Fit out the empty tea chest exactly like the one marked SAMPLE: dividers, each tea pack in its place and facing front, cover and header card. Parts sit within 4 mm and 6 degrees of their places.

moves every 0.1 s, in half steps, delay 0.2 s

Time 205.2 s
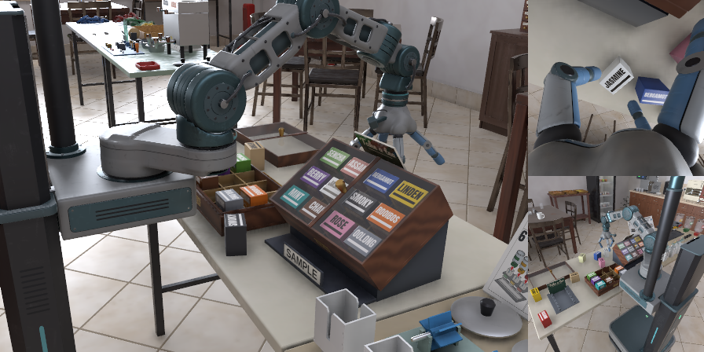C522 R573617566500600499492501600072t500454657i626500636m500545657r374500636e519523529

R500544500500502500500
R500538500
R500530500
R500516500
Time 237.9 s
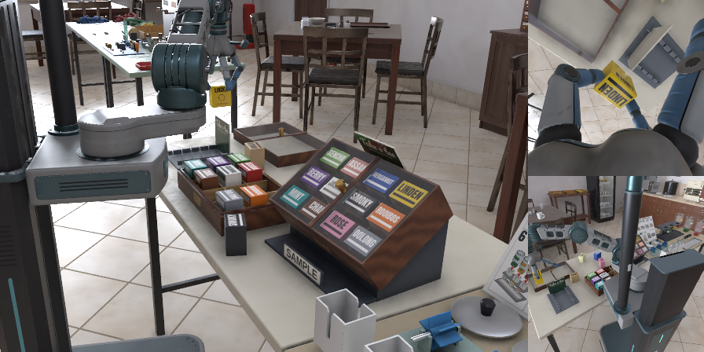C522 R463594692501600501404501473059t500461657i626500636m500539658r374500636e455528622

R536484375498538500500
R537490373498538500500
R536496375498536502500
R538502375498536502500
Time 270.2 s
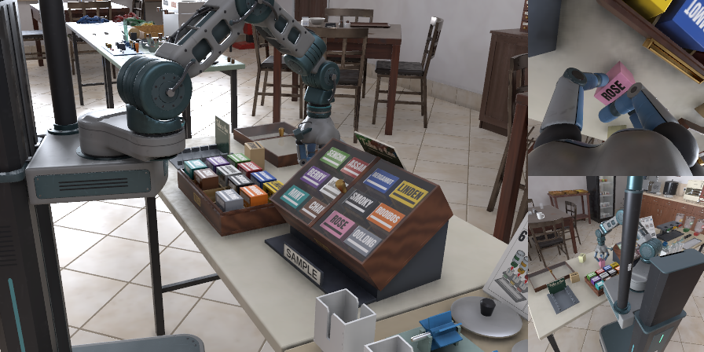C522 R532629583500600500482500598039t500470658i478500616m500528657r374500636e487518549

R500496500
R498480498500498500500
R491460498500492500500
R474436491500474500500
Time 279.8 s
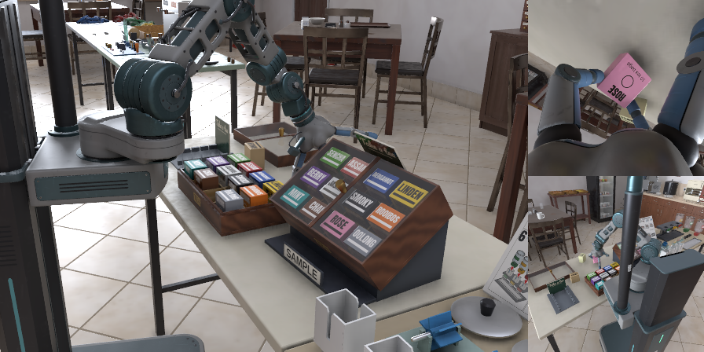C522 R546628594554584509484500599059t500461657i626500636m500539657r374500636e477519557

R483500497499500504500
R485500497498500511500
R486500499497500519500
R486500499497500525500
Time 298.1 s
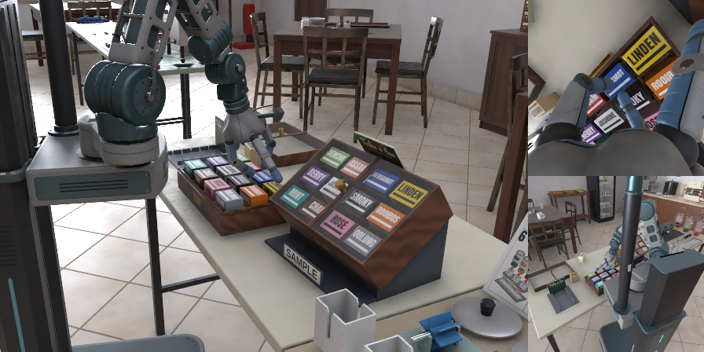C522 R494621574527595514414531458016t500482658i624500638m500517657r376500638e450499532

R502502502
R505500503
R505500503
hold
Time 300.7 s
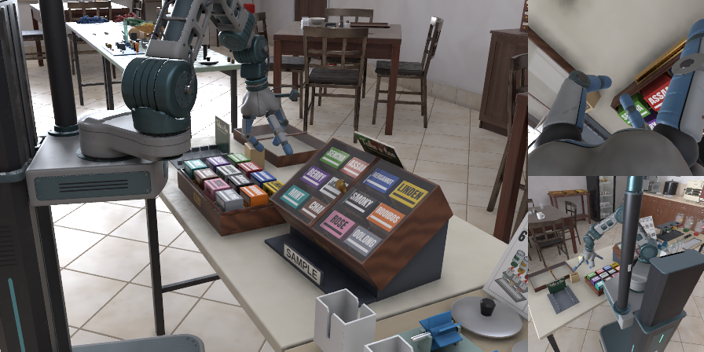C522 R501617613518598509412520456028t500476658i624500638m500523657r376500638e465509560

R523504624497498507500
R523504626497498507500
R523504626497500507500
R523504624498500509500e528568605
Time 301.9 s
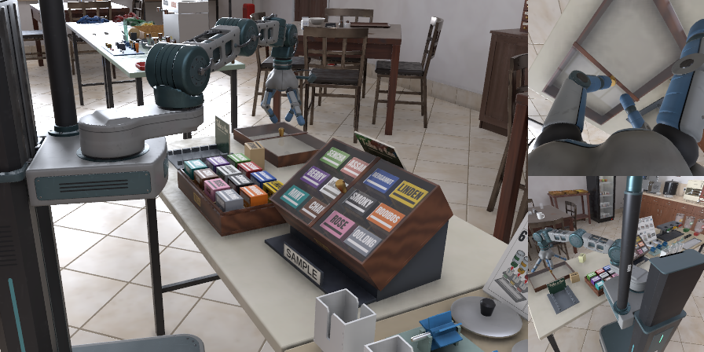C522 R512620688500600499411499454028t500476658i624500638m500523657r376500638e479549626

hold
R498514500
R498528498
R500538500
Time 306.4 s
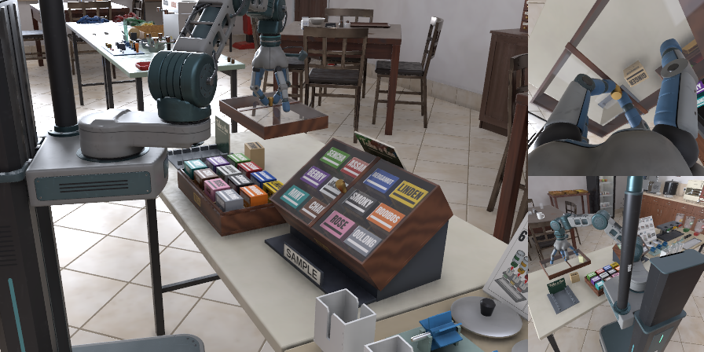C522 R503597656501600502411502455010t500486656i597500656m500515657r403500655e475517586

R461506379
R461510379498502502500
R462514381
R462514381
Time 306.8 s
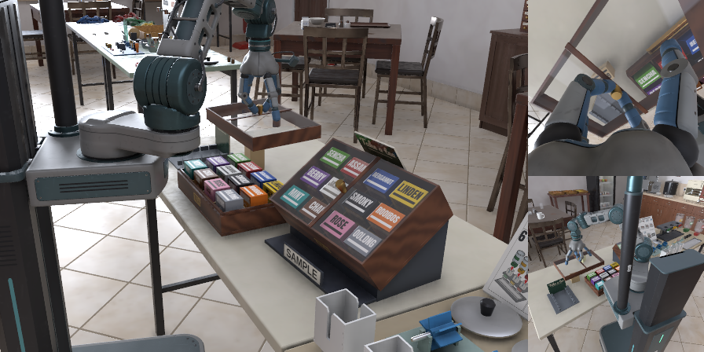C522 R495597630501600501411502455010t500486656i597500656m500515657r403500655e467508563

R462514383
R464514383
R465516389
R466518396498502500500
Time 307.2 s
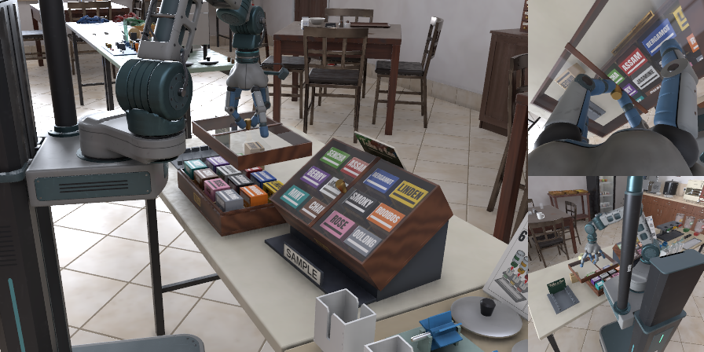C522 R486601601501600502411501455010t500486656i597500656m500515657r403500655e458500544

R476522425
R486526458
R495518485
Rm500463470
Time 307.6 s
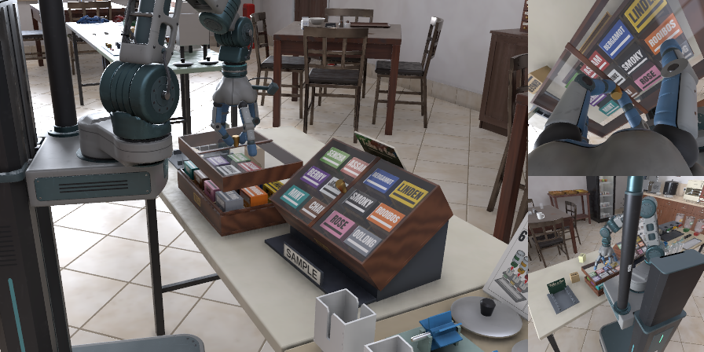C522 R481604581501600501410501456010t500486656i597500656m500515657r403500655e451496530

hold
R500498500
hold
hold
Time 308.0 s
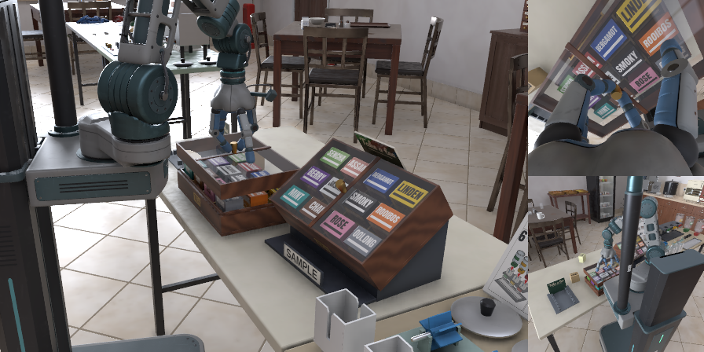C522 R480607578500600501410501456010t500486656i597500656m500515656r403500655e451496530

hold
R500500500
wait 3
R500514500498500502500
R500532500497500505500
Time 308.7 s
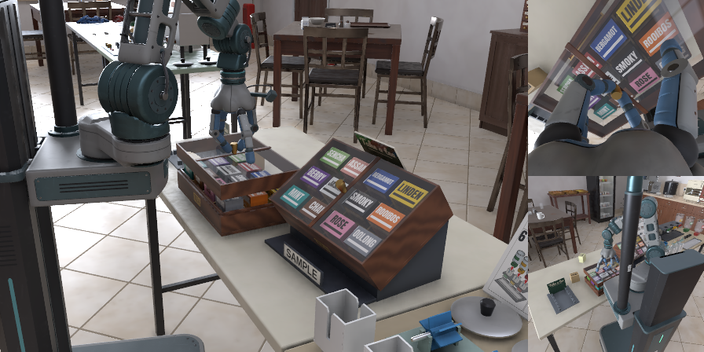C522 R480608578500600501410501456010t500486656i597500656m500515656r403500655e451496530

R500538502e513518526
R500532500
R498518498
hold
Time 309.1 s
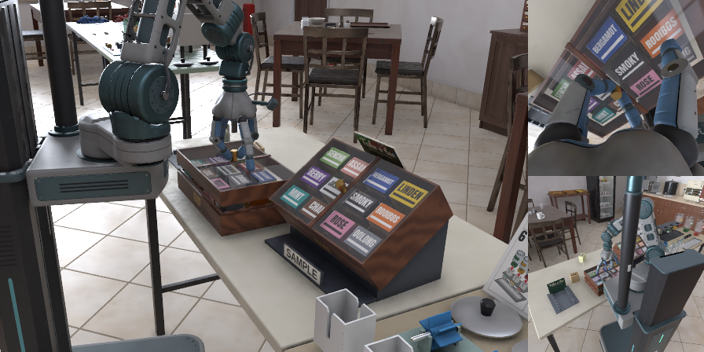C522 R480614578498600499410498456010t500486656i597500656m500515656r403500655e453499534

hold
hold
R500500500
R500502500498500500500
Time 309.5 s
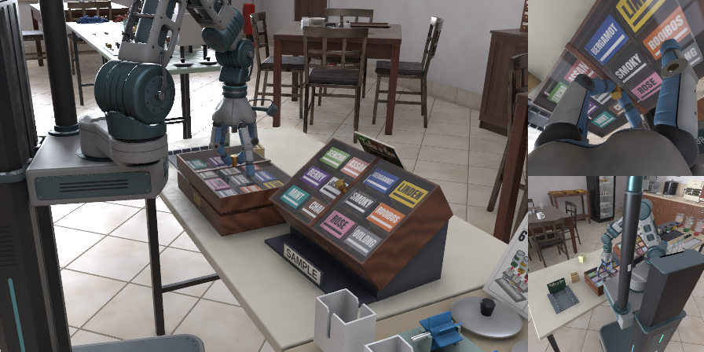C522 R480616578498600499410498456010t500486656i597500656m500515656r403500655e454500535

R500506500
R500508500
R500508500
R500506500
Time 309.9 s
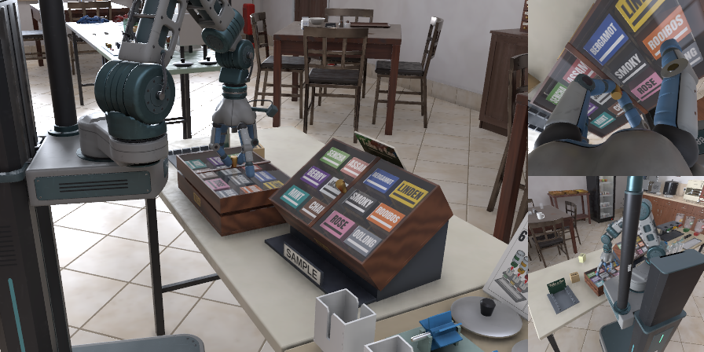C522 R480617578498600498410497456010t500486656i597500656m500515656r403500655e454500536

R500506500t500522486m500462469
hold
hold
R500498500
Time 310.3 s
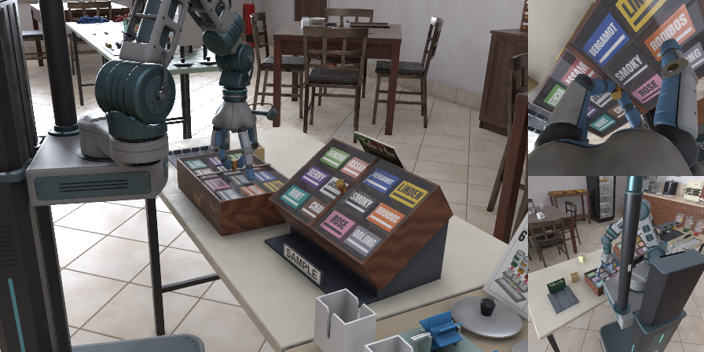C522 R480619578498600498410498456010t500486656i597500656m500515656r403500655e455501537

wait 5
Rt500492500i513500492m500504499r485500492
Rt500489500i516500491m500507500r484500491
Rt500488499i516500490m500507499r484500490
R500500498t500494500i514500489m500507499r485500489
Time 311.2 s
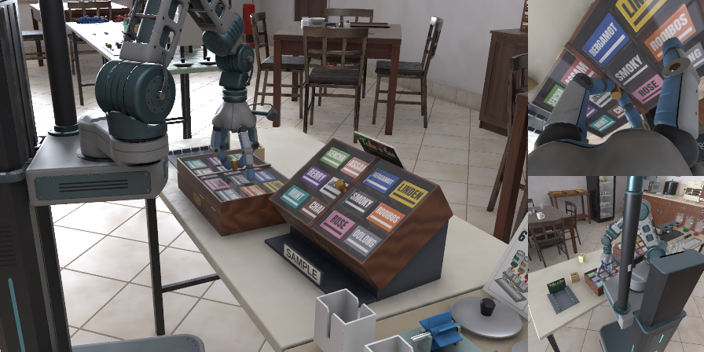C522 R480619578498600498410498456012t500484656i600500655m500515656r400500654e455501537

Rt500501501i511500491m500505501r486500488
R500502500t500504502i511500490m500502502r489500491
Rm500500502
Rt500502501
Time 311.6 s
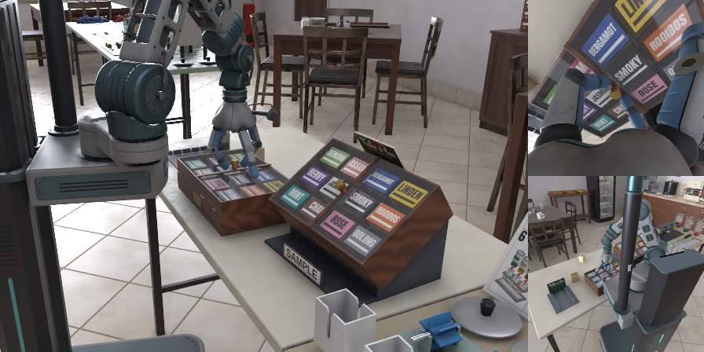C522 R480619578498600498410498456029t500475656i620500641m500523656r378500639e455501537

hold
Rm500499500
Rt500501500
hold
R500496500
R500478500
R499458506
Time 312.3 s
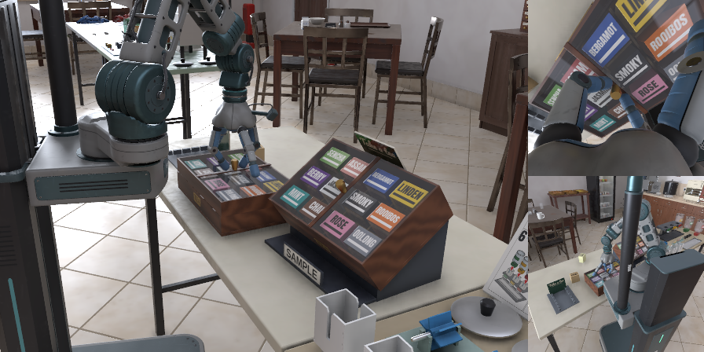C522 R480619578498600498410498456025t500478657i624500638m500522657r373500636e455501537

R494444534t500499500
R490444569
R488464600500500500500
R485488619
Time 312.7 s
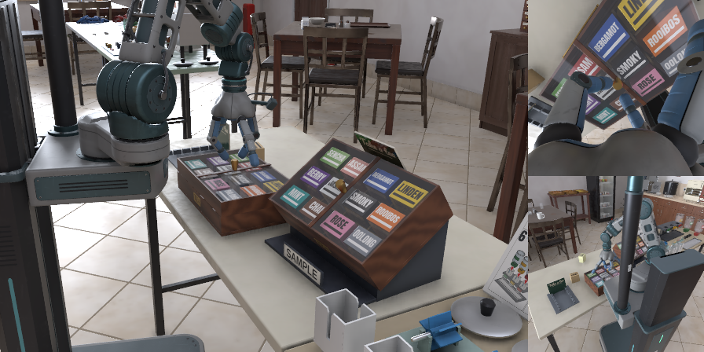C522 R479611581498600499410498456025t500479657i624500638m500522657r373500636e453498535

R485500627
R483502629e521534590
R483500627502500498500e513540589
R483500625
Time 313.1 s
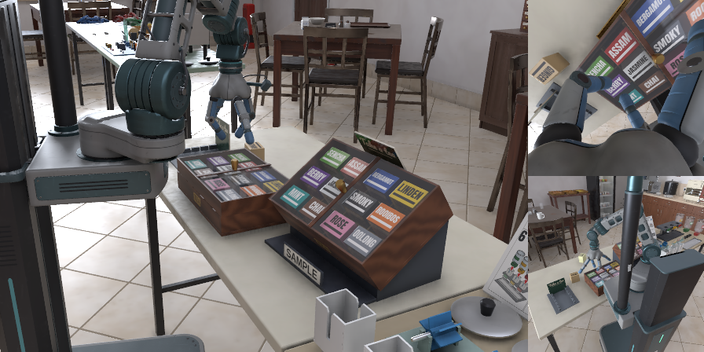C522 R476606605498600498410498456025t500478657i624500638m500522657r373500636e457501549

R483502627
R485502627504500499500
R485500625
R483500625
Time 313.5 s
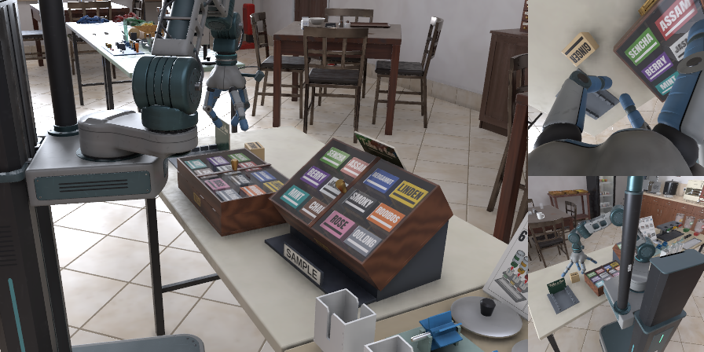C522 R472606628499600498410498456025t500478657i624500638m500522657r373500636e460510569

R484502621
R486502610e500548589
R489500583
R492500556
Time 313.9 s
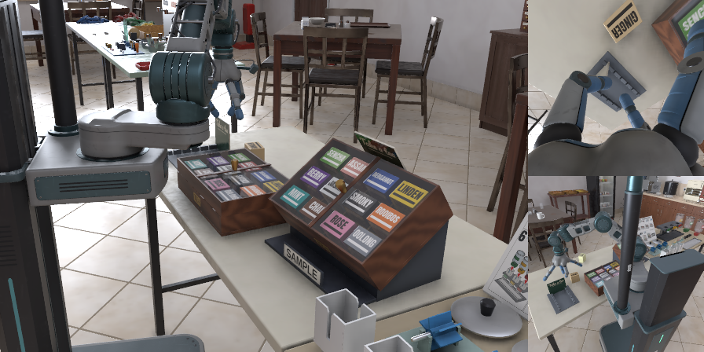C522 R467607659499600499410499456026t500478657i624500638m500522657r373500636e461519591

R497498529
hold
hold
hold
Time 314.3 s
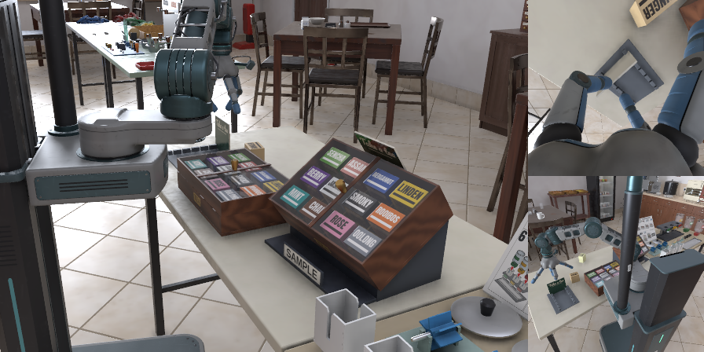C522 R465607672499600499410499456026t500478657i624500638m500522657r373500636e460525603

R500514500502500498500
R500530502
R500538502
R502542500502500500500
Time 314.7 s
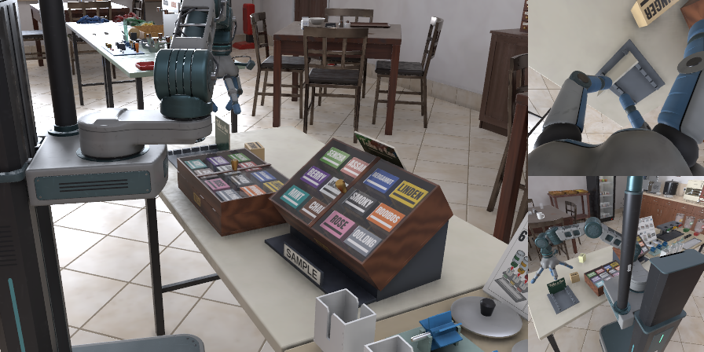C522 R465608672500600500410500456026t500478657i624500638m500522657r373500636e460525602

R502536500
R500528498
R498516500
hold
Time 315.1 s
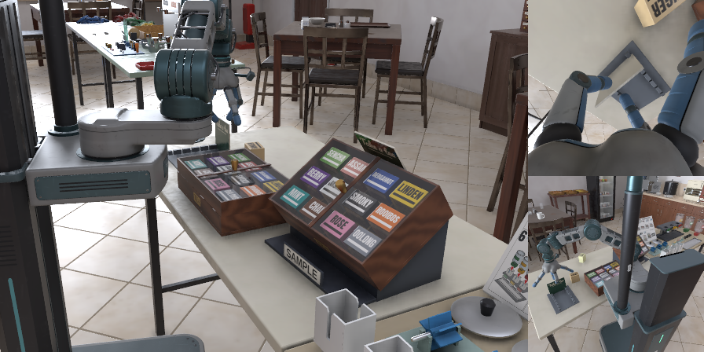C522 R465616672500600501410501457026t500478657i624500638m500522657r373500636e460528604

hold
Rt500505500i501500500m500496500r502500502
R500500500
Rt500505500i499500501m500496500r502500502
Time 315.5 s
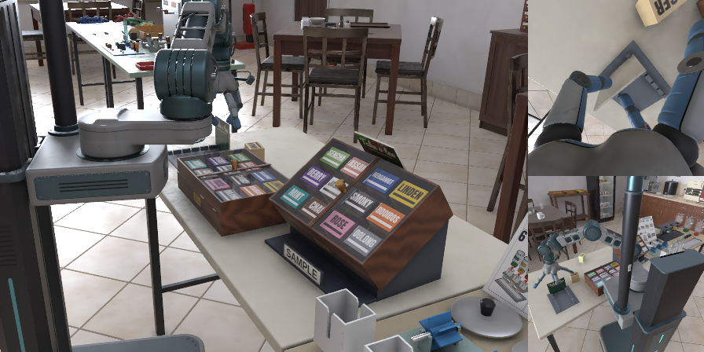C522 R465618672501600501410501456025t500478657i624500637m500522657r373500636e460529604

Rt500505500i499500501m500496500
Rt500505500m500496500
Rt500505500m500496500
Rt500505500m500496500
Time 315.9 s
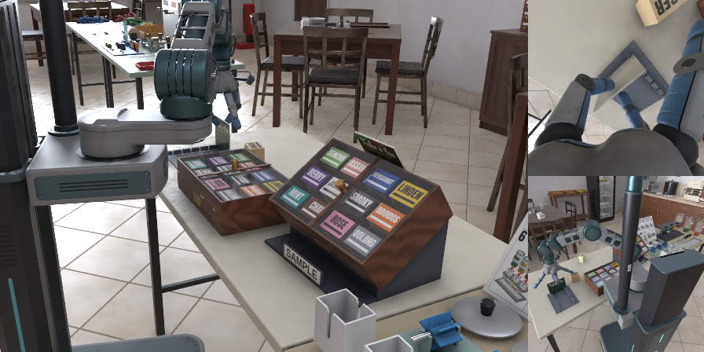C522 R465618673501600501410501456013t500485658i624500638m500517657r376500638e460529604

Rt500505500m500496500
Rt500505500m500496500
Rt500504500m500495500
Rt500503498m500495497
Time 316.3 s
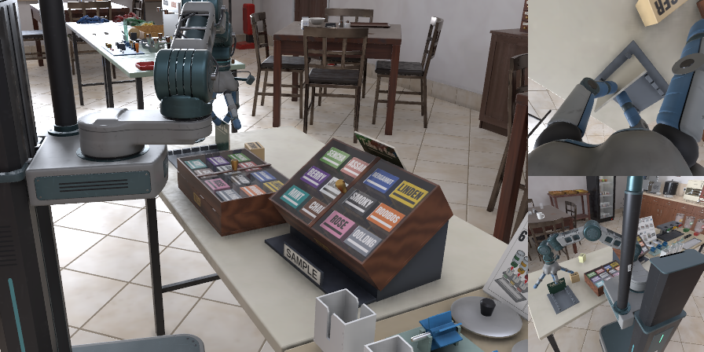C522 R465618673501600501410501456004t500490658i624500638m500513657r376500638e460529604

Rt500510493i495500504m500484490r504500503
Rt500517488i493500506m500475482r507500506
Rt500518488m500473481
Ri493500505r507500505
Ri493500505r507500505
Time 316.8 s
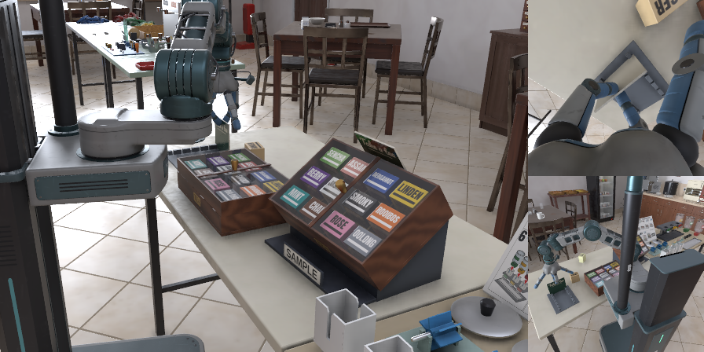C522 R465618673501600501410501456000t500493657i621500641m500510656r379500641e460529604

Ri493500505r507500505
Ri493500505r507500505
R500500500i493500505r507500505
Ri493500504r507500504
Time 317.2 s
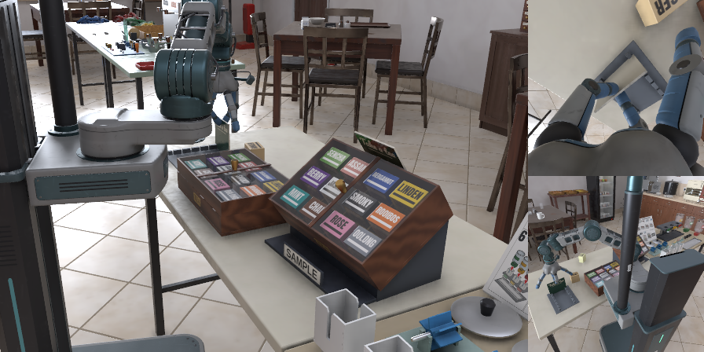C522 R465618673501600501410501456000t500493656i613500647m500510656r387500647e460529604

Ri493500504r507500504
Ri493500504r507500504
Ri493500504r507500504
Rt500516490i508500495r492500495
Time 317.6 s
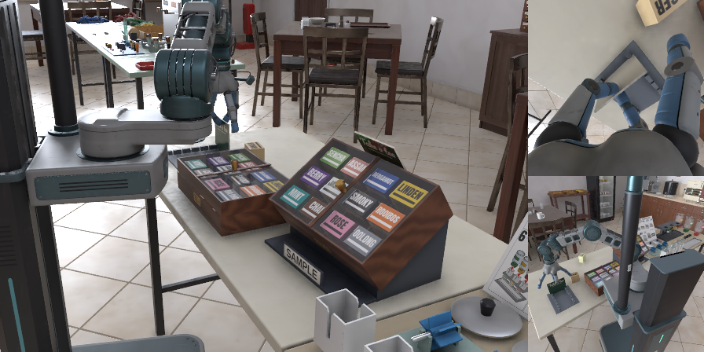C522 R465618673501600501410501456000t500493656i604500652m500510656r395500652e460529604

Ri511500493r489500493
Ri511500493r489500493
Ri511500492r489500492
Ri511500492r489500492
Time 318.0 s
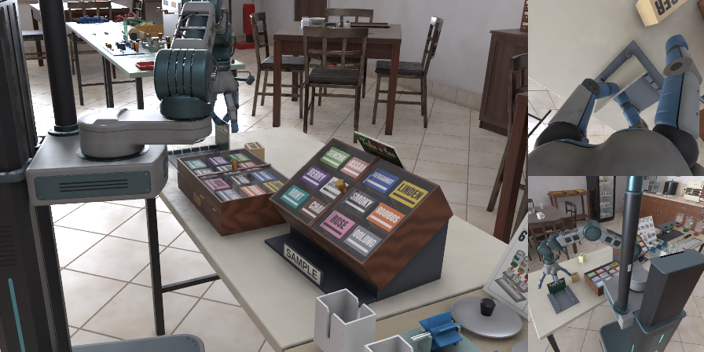C522 R465618673501600501410501456000t500493656i606500651m500510656r393500651e460529604

Ri511500492r489500492
Ri510500492r490500492
hold
hold
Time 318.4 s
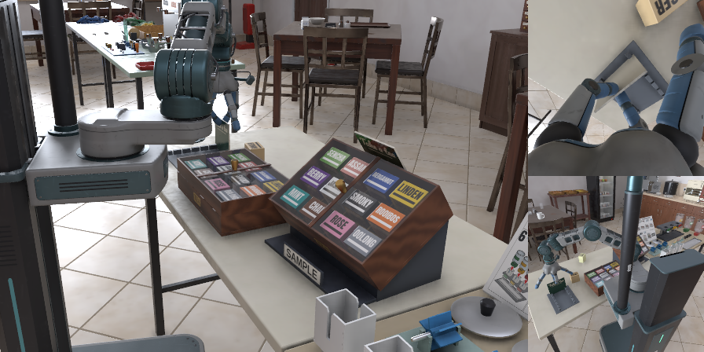C522 R465618673501600501410501456000t500493656i618500643m500510656r382500643e460529604

hold
R501480496
R506456487
R517438460
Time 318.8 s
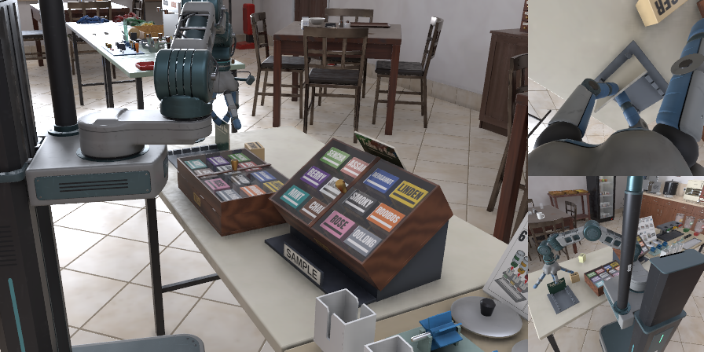C522 R465618673501600501410501456000t500493656i625500637m500510656r375500637e460529604

R528430434
R541430413
R545436402e511452408
R545448394e509456405
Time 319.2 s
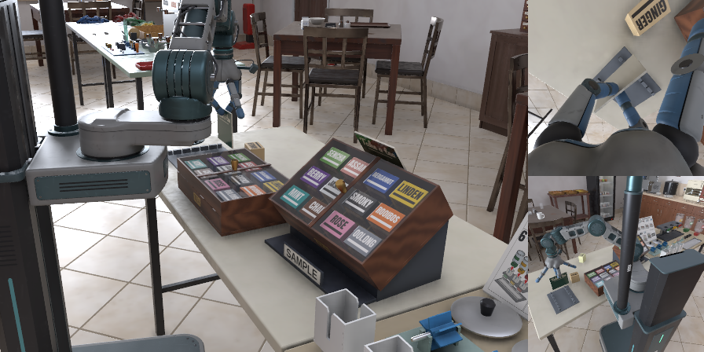C522 R469607665501600501410501456000t500493656i625500637m500510656r374500637e461520595

R549458389e507458405
R550470387e503464406
R552480385
R551488383
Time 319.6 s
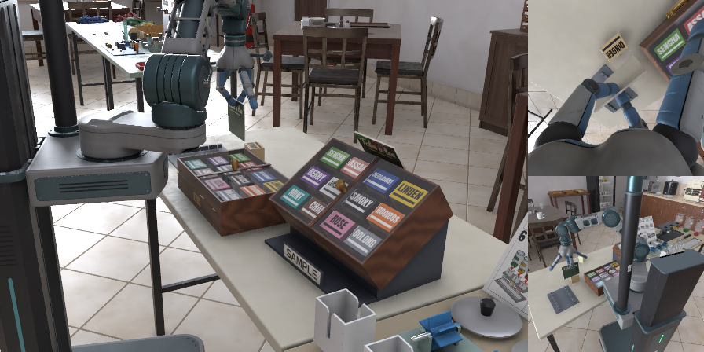C522 R479595643501600502410502456000t500493656i625500637m500510656r374500637e463510574

R552494385
R552496385
R552498385
R549502389
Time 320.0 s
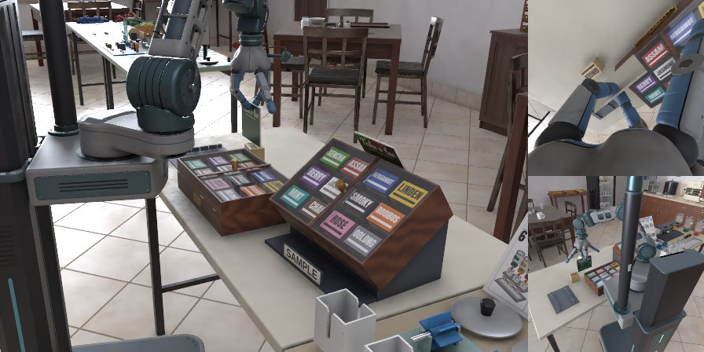C522 R489592621501600502410501456000t500493656i625500637m500510656r374500637e463503554

R544506400
R532514429
R517522460
R507518482
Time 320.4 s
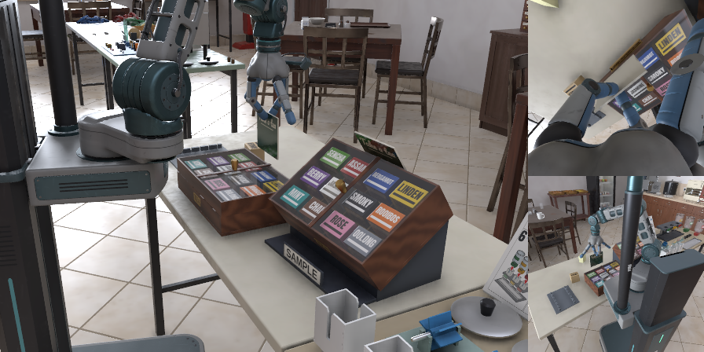C522 R502593595500600502410501456000t500493656i625500637m500510656r374500637e462500540

hold
hold
hold
hold
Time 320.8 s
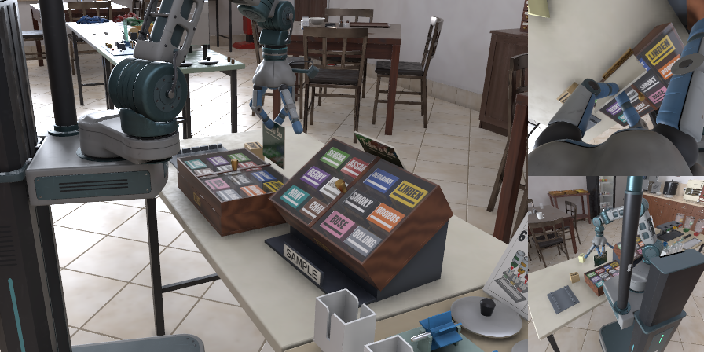C522 R504596590500600501410501456000t500493656i625500637m500510656r374500637e463500538

hold
R502514502e503512506
R505528503498500502500
R502538502
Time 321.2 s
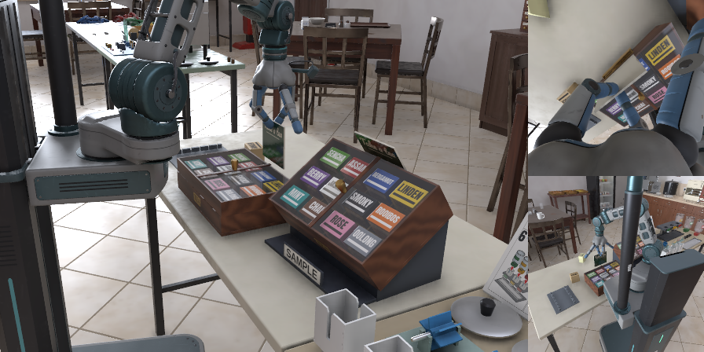C522 R504596590501600501410501456000t500493656i625500637m500510656r374500637e463500538

R500540500500500500500
R498536498
R498526498
R498514500
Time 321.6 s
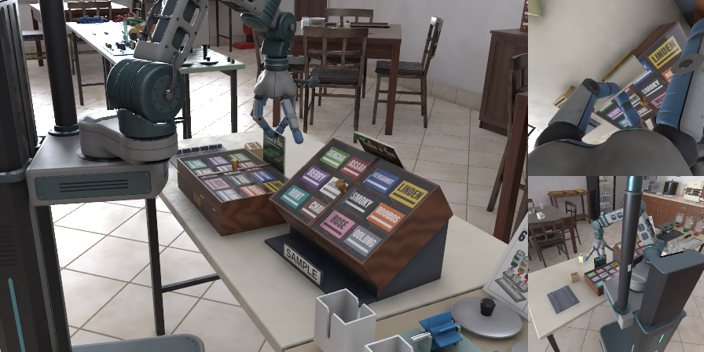C522 R505603590499600500410500456000t500493656i625500637m500510656r374500637e465503541

hold
hold
hold
hold
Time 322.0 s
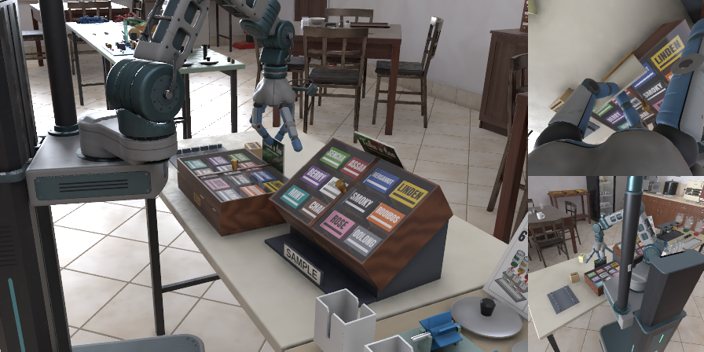C522 R504607590500600500410500456000t500493656i625500637m500510656r374500637e466504542

R500502500
R500506500502498500500
R500508500
R500510500
R500510500
R502510500
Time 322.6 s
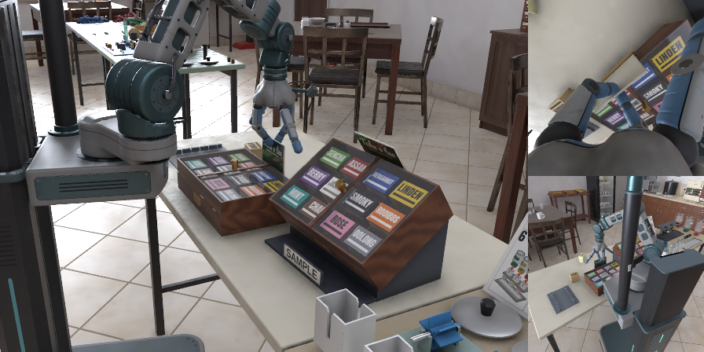C522 R504608590500600501410500456000t500493656i625500637m500510656r374500637e466504542

R502510500
R500510500
R498510500
R498512500
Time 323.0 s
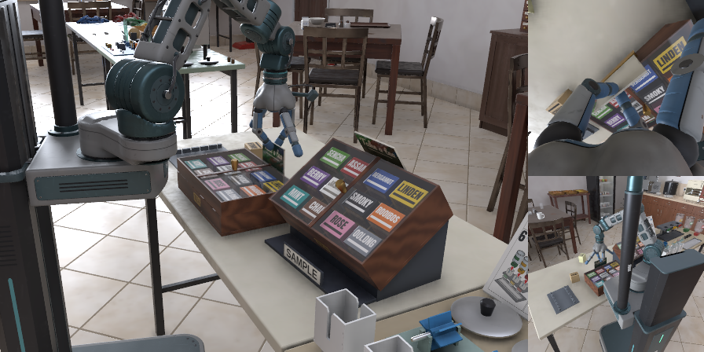C522 R505610590500600501410500456000t500493656i625500637m500510656r374500637e467505543

R500512500
R500510500
hold
hold
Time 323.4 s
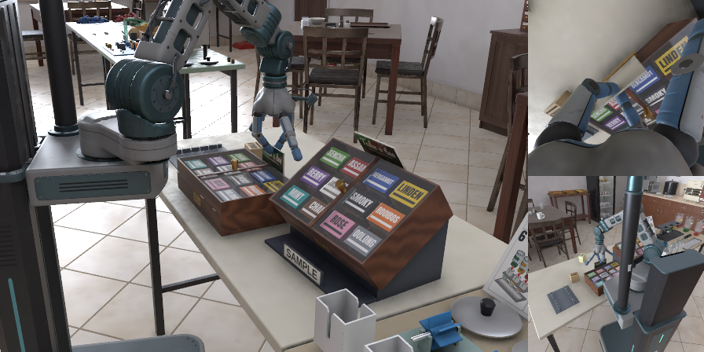C522 R504613590500600501410500456000t500493656i625500637m500510656r374500637e467506544

R500500500
hold
Rt500498499i504500496m500495496r497500496
Rt500492500m500505500
Rr497500496
Rt500492500m500505500
